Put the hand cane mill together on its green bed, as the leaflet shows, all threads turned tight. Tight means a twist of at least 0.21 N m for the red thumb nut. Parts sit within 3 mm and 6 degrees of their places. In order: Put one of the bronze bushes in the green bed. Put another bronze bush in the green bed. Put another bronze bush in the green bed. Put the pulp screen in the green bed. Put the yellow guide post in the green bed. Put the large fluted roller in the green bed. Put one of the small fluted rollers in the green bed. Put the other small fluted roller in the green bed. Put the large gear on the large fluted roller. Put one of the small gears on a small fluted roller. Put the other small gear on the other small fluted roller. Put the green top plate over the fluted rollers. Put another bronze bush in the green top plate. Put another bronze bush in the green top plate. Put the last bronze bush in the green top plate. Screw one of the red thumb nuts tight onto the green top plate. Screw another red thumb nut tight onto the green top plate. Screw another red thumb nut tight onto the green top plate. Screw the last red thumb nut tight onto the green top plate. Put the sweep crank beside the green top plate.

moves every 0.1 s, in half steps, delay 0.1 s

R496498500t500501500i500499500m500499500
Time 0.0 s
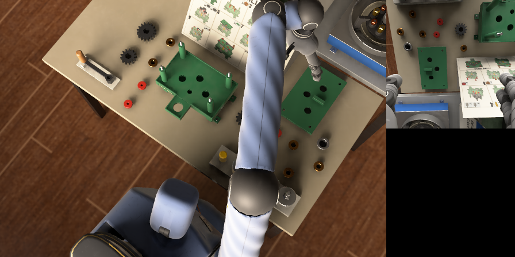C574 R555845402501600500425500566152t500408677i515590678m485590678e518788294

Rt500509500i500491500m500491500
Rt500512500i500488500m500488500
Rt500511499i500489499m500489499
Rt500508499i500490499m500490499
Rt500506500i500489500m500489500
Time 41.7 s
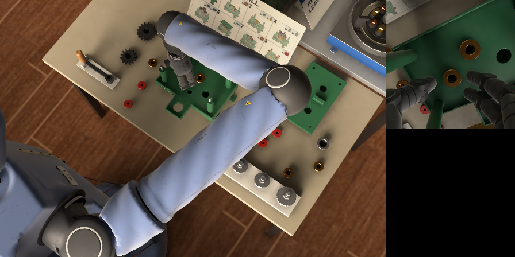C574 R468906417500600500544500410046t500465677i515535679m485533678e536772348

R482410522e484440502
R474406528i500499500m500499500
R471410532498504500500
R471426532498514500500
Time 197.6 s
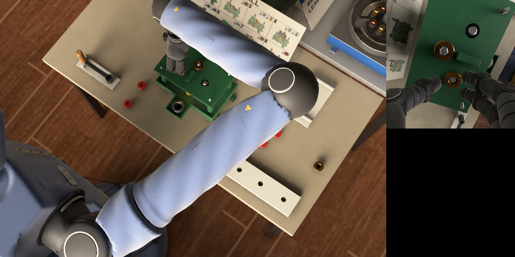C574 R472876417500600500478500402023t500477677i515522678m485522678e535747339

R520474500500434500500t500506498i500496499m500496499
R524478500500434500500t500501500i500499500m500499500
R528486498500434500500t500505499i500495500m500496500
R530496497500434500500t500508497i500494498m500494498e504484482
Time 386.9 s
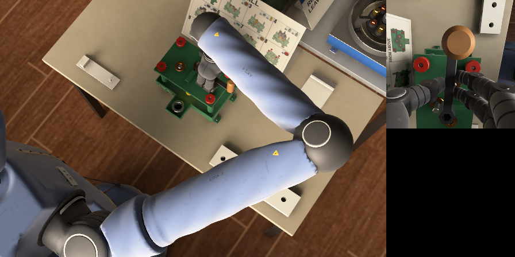C574 R497872398500600500441500419010t500482676i515515677m485514678e549747311

R491500534496498498500
R489500542
R493500538498498498500
R496500522498498498500
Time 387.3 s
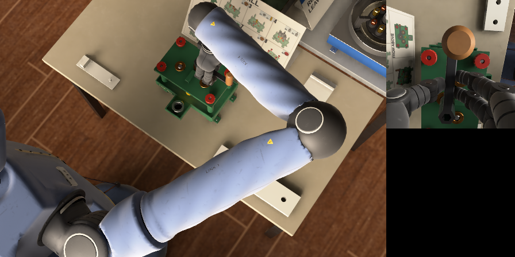C574 R496873406500600498442498418010t500482676i515515677m485514678e546748320

R496500506498498498500
R496502500
R498504498
R498506500
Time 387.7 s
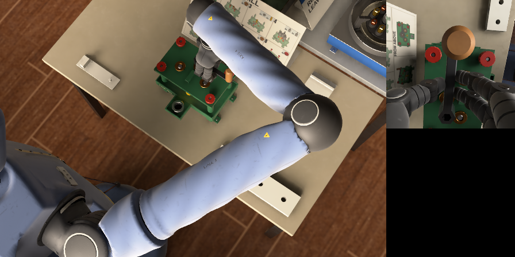C574 R496874407501600497443498418010t500482676i515515677m485514678e545748322

R496504500
R496502500
hold
hold
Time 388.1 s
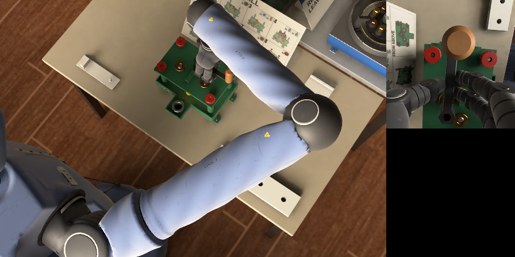C574 R496875407501600497443498418010t500482676i515515677m485514678e545749323

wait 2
R498502500
R498510500e500506504
R496514498
R496512498
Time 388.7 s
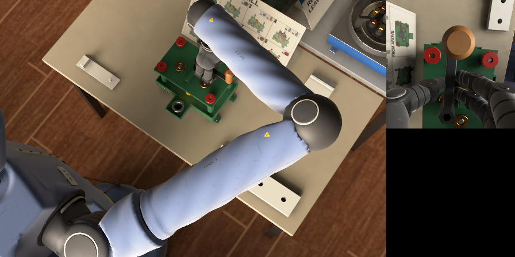C574 R496877407501600497443498418010t500482676i515515677m485514678e545750323

R496510500
R496508500
R496504500
hold
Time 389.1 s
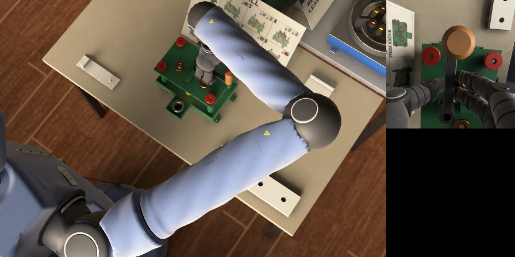C574 R496880407501600497443498418010t500482676i515515677m485514678e545752324

hold
R498498498t500516493i500487495m500486494
Rt500505498i500496498m500495498
Rt500499500i500501500m500501500
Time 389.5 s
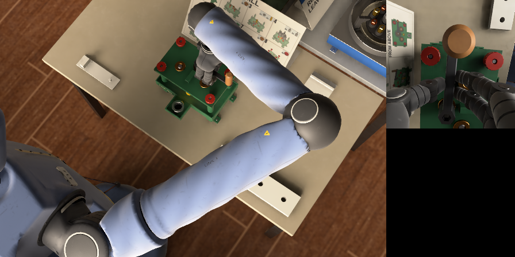C574 R496880407501600497443498418010t500481676i515515678m485514678e546752324

R496496500t500498500i500502500m500502500
Rt500497500i500503500m500503500
Rt500497500i500504500m500504500
Rt500491500i500510500m500511500
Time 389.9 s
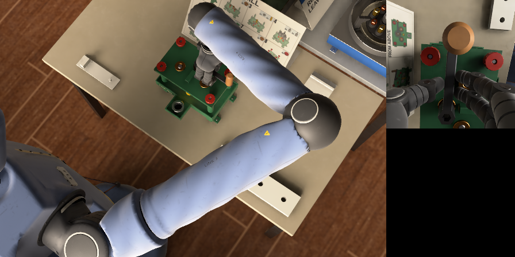C574 R496880407501600497443498418017t500478676i515518678m485517678e545752324

Rt500493500
Rt500496500
Rm500503500
hold
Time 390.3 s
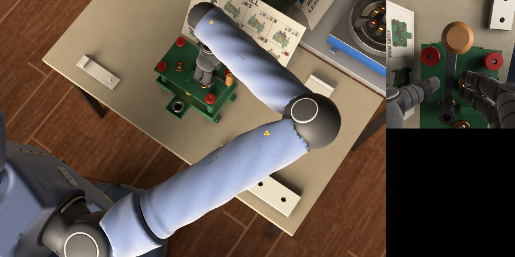C574 R496880407501600497443498418033t500471676i515527678m485527678e545752324

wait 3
R498496500
R498488500
R498476500
R496460500
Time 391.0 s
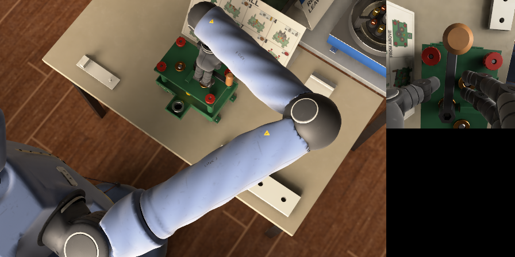C574 R496879407501600497443498418034t500471676i515527678m485527678e545751324

R496442498500500502500
R498422498502500502500e496460474
R498412500e495450470
R496408500502500500500e492454472
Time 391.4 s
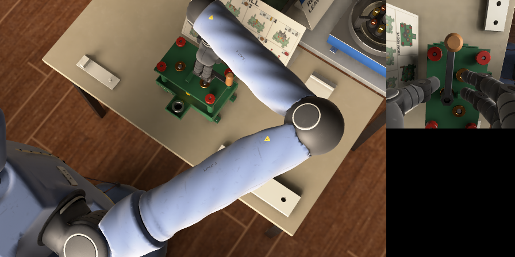C574 R496863407500600498443499418034t500471676i515527678m485527678e544742318

R496416500502500500500e492458474
R498432500e486452480
R498454500e480448488
R496474500500500500500e486468494
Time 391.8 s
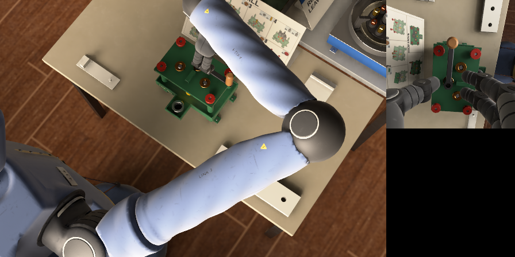C574 R496850406500600500443500418034t500471676i515527678m485527678e542734314

Re496492496
hold
hold
hold
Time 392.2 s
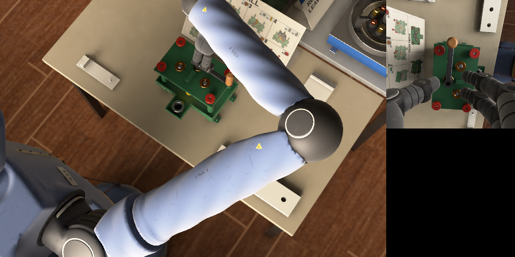C574 R496848406500600500443500418034t500471676i515527678m485527678e540729313

hold
hold
hold
hold
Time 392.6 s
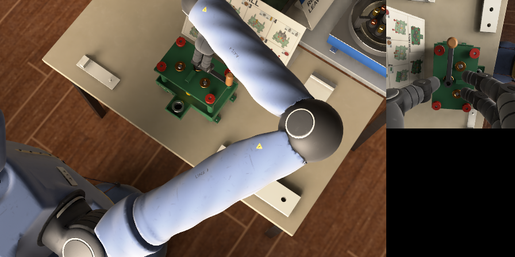C574 R496848406500600500443500418034t500471676i515527678m485527678e540729313

hold
hold
hold
hold
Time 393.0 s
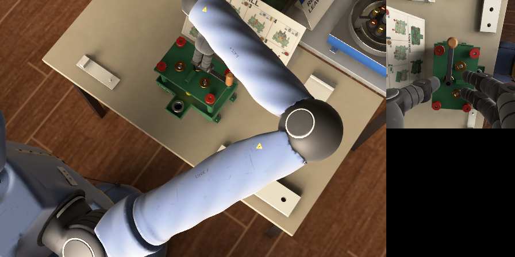C574 R496848406500600500443500418034t500471676i515527678m485527678e540729313

done
